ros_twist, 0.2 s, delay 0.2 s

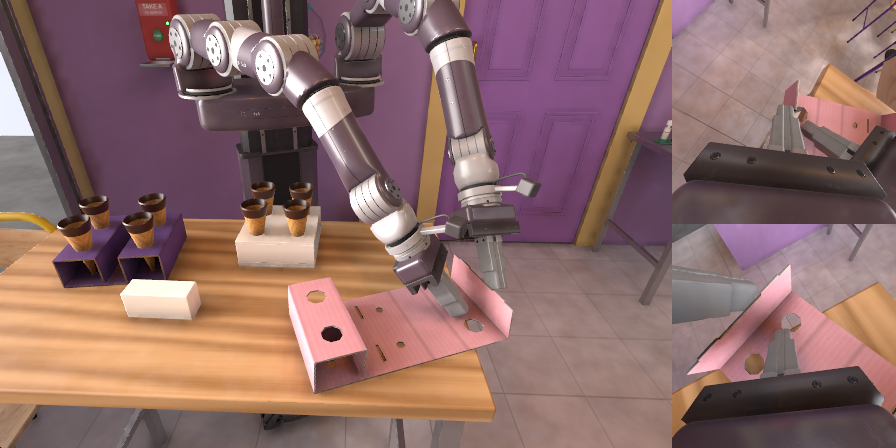R 653 123 871, 44 48 -76, 75 -67 1, 0. L 661 182 913, 64 -12 -76, -2 -99 14, 0. Base. Camera 1040 -222 1307, -82 29 -50, 34 94 0

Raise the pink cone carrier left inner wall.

right_twist: {linear: {x: 0.003, y: -0.017, z: 0.055}, angular: {x: 0.00, y: 0.00, z: 0.00}}
right_gripper: {position: 0.000}
left_twist: {linear: {x: 0.005, y: 0.096, z: -0.053}, angular: {x: -0.26, y: 0.03, z: 0.01}}
left_gripper: {position: 0.000}
cmd_vel: {linear: {x: 0.000, y: 0.000}, angular: {z: 0.00}}
